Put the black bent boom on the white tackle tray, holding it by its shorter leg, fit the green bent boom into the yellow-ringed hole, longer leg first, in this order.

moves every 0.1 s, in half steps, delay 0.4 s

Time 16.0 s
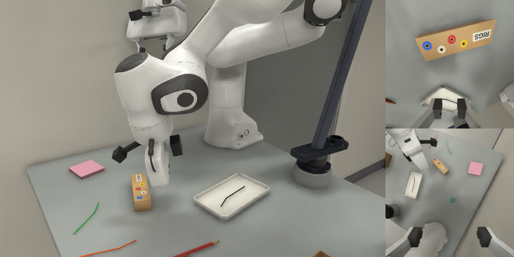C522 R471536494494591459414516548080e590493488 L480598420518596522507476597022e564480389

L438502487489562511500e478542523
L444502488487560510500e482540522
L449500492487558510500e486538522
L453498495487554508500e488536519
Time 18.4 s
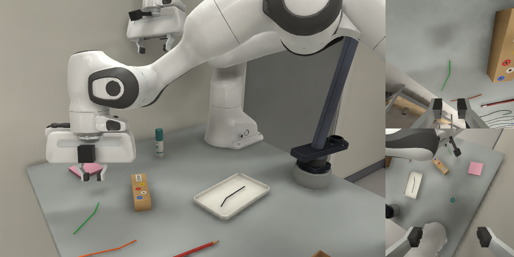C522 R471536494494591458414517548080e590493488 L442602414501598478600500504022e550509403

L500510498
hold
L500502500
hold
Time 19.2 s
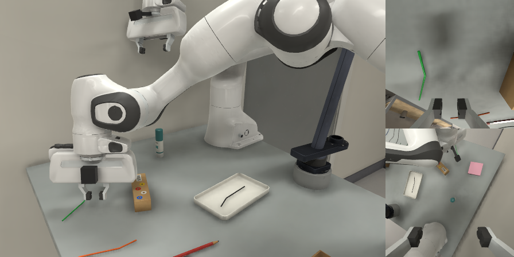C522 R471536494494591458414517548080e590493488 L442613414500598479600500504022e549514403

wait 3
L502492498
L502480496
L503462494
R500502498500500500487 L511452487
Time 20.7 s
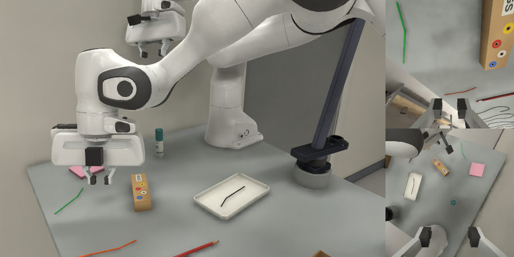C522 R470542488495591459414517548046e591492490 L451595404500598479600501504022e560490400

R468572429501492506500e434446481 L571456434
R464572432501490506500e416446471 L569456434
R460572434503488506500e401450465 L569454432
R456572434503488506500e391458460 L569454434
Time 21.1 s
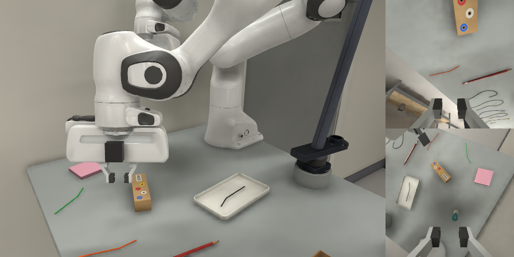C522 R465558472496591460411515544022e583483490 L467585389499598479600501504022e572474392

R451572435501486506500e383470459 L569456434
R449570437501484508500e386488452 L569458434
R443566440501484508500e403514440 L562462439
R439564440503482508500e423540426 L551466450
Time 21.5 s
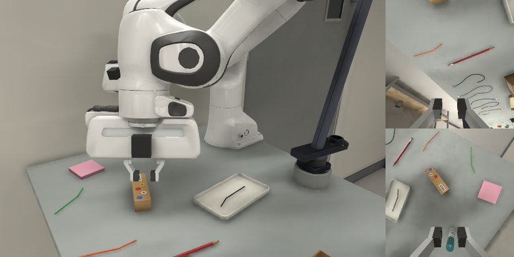C522 R457574457497592462408512536022e561472482 L482575374499598479600502503022e586462378

R435564445503480508500e439560420 L536476464
R436564447503480508500 L522484477
R437564455503480508500 L511492489
R443562460501482506500
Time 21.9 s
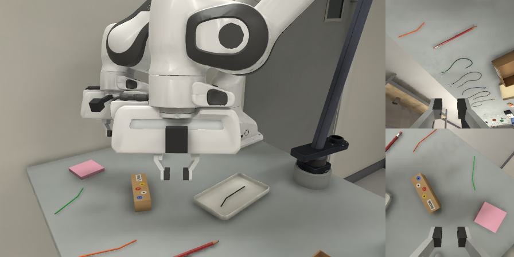C522 R445589443498593463403507524022e539475468 L496566361499598479600502503022e601456359

R455556473501488506500 L500500498
R470546481500492504500
R485530492
R492518499498498502500
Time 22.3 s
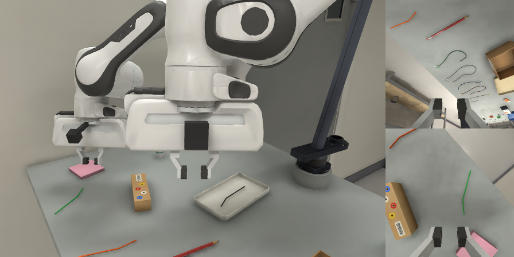C522 R432603432499594466400502508022e527491454 L501563357500598479600501504022e605456354

hold
hold
R500500500
hold
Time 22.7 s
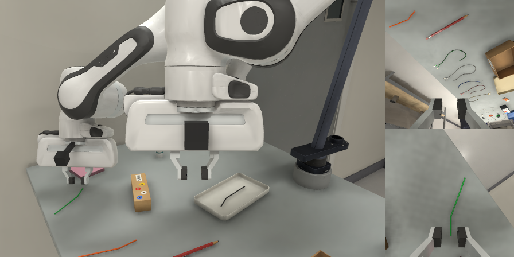C522 R426612428500594466400501503022e523498450 L501563356500598479600501504022e604456355

hold
hold
hold
hold
R500510502
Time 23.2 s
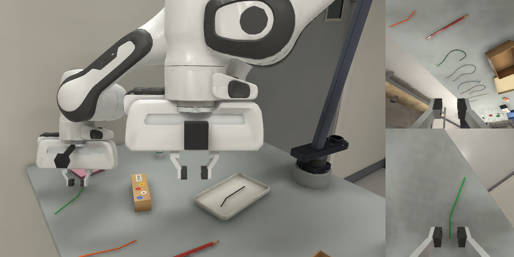C522 R426613428499594466400500502022e523498450 L501563356500598479600500504022e604456355

R500522504500502500500
R498524504
R498520502
R500514502
R500510502
R500506500
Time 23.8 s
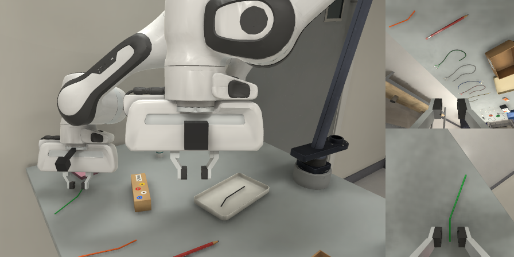C522 R426616429499594466400500503022e522500448 L501563356500598479600501504022e604456355

R500504500
hold
R500500500500500500478
hold
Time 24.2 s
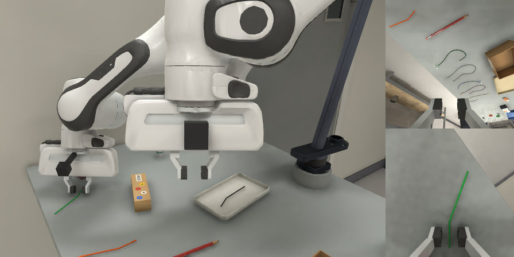C522 R426619429499594466400500503022e522502448 L501563356500598479600501504022e604456355

hold
hold
hold
hold
hold
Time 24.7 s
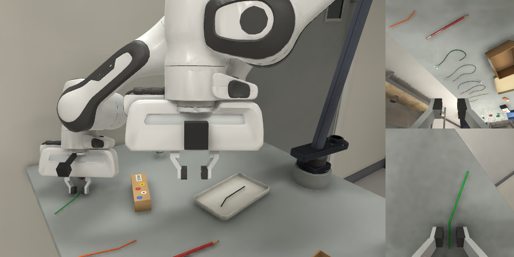C522 R426619429499594466400500503004e522502448 L501563356500598479600501504022e604456355

hold
R500494500
R500486500
R500478500
R500472500
R500472500
R500478500
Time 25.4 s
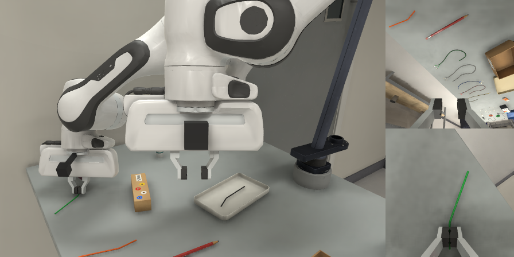C522 R426618429499594466400500503002e522501448 L501563356500598479600500504022e604456355

hold
hold
R500500498
hold
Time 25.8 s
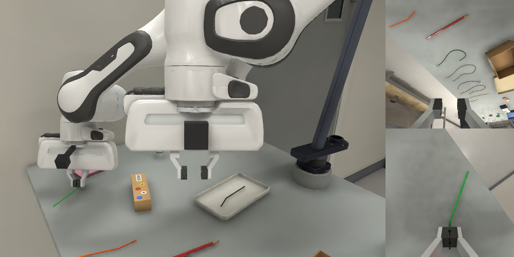C522 R426612429499594466400500503002e524497450 L501563356500598479600500504022e604456355

hold
hold
R502498502500492502500
R506496501502482502500
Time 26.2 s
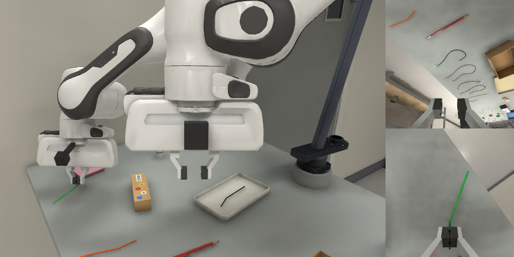C522 R426611429499594466400500503002e524497450 L501563356500598479600500504022e604456355

R510494499502466502500
R514492498500452504500
R516488502499440506500
R520486502499432506500e491482511
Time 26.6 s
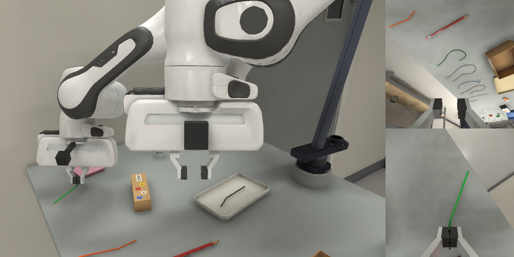C522 R427611429501594466400499497002e524497450 L501563356500598479600501504022e604456355

R522486502496430504500
R522486500492430503500
R520488502490430503500
R520486500488430503500
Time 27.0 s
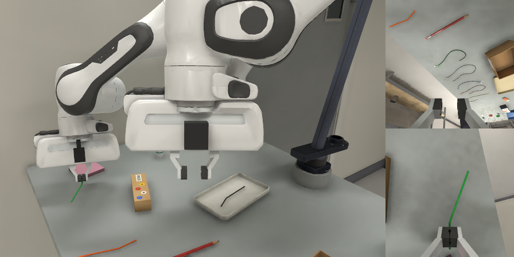C522 R430609429511594469412495453002e523494452 L501563356500598479600501504022e604456355

R522486500486430502500
R520486500484432502500
R520486502482432500500
R522486502480432498500
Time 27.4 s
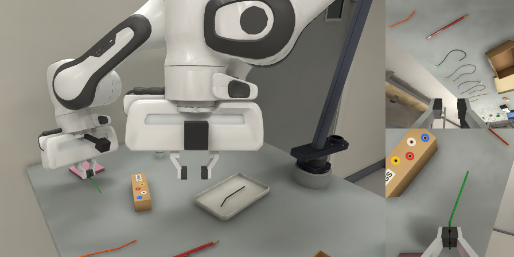C522 R435606429525593472450487414002e521491454 L501563356500598479600501504022e604456355

R520486502476434499500
R520486500474434499500e478484517
R520486500472436497500
R520486500470436497500
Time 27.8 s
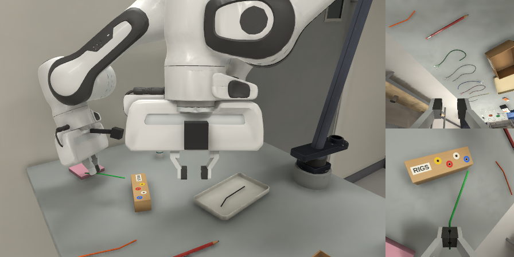C522 R440603429538589476501474403002e518488456 L501563356500598479600501504022e604456355

R520486502468438498500
R522484500465438496500
R518486502463440494500
R520486502461442492500
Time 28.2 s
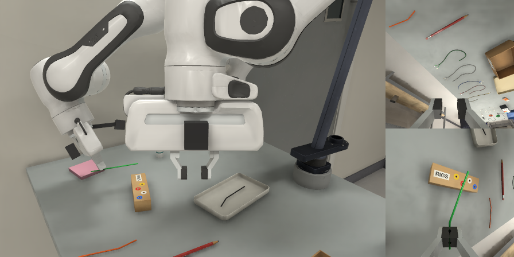C522 R444600430550584480546454424002e513485460 L501563356500598479600501504022e604456355

R520484502459444493500
R520486500457444493500e477492515
R520486500457446493500e477494515
R520486502455448493500e479496512
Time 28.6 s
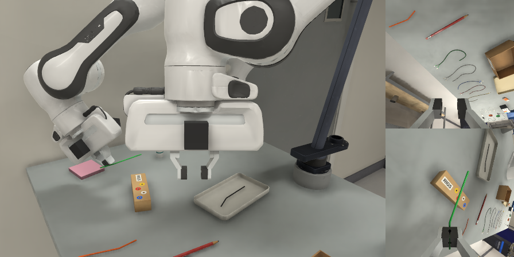C522 R449597430562576483570436470002e509484462 L501563356500598479600501504022e604456355

R520486502451448491500
R520486502451450489500
R520484500449454490500
R520484500446456488500e491510495
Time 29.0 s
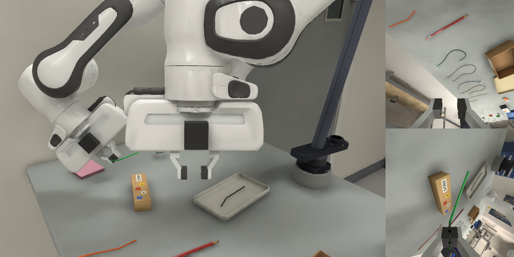C522 R454593430572568487569431524002e505483465 L501563356500598479600501504022e604456355

R518486502444456488500e493512493
R520488500444458488500e497516488
R518484502444462486500e493512493
R522486500442464484500e493514491
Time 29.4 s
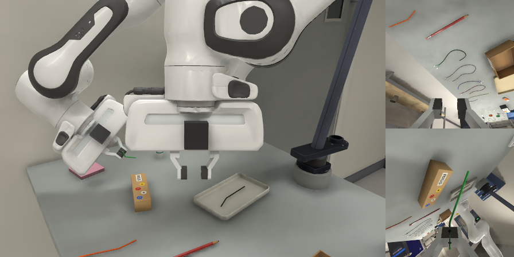C522 R458590430581557491545448572002e501483466 L501563356500598479600501504022e604456355

R518486502440466485500e493514491
R520488500440468485500
R516490500446472486500
R514498500456478489500e489512495
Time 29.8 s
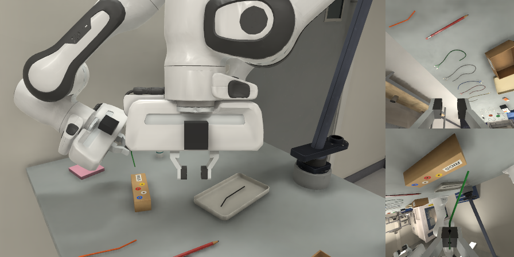C522 R463586430590544494511490599002e500486464 L501563356500598479600501504022e604456355

R510506501471486491500e499516488
R506510501483492494500e500518486
R502510500
R502510498
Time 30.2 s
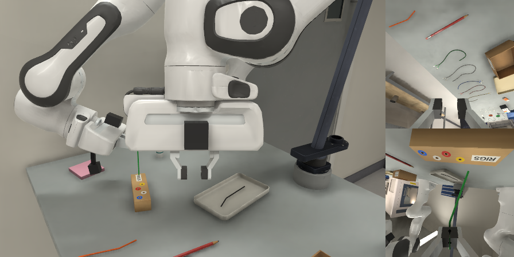C522 R467585430594535497493526596002e498488464 L501563356500598479600501504022e604456355

hold
R500502500500500500500
hold
hold
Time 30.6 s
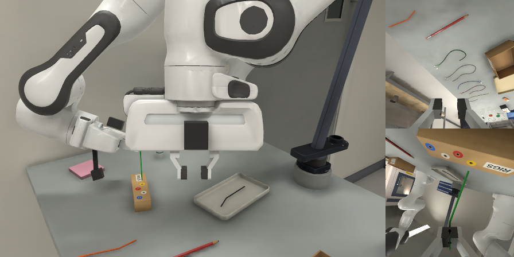C522 R467587430595532498491533594002e498491461 L501563356500598479600501504022e604456355

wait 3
R500502500
R500506502
R500508502
R500506500
hold
R500502500
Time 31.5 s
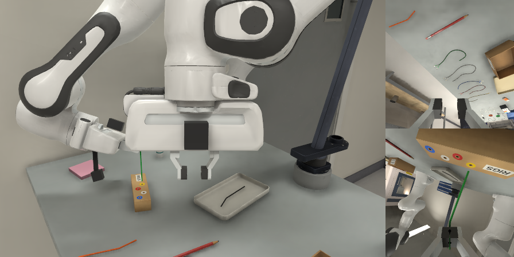C522 R467587430595532498491533594002e497491461 L501563356500598479600501504022e604456355

hold
R500500500
hold
R500500500
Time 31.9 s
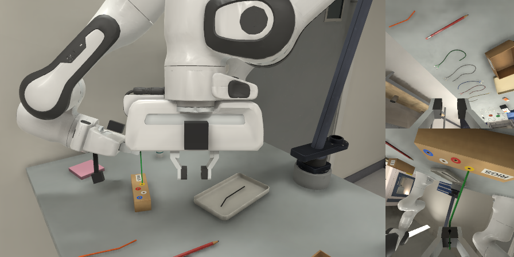C522 R467588430595532498491533594002e497492461 L501563356500598479600501504022e604456355

R500504500
R500506500
R500506500
R498504498
R500506500
R500510500
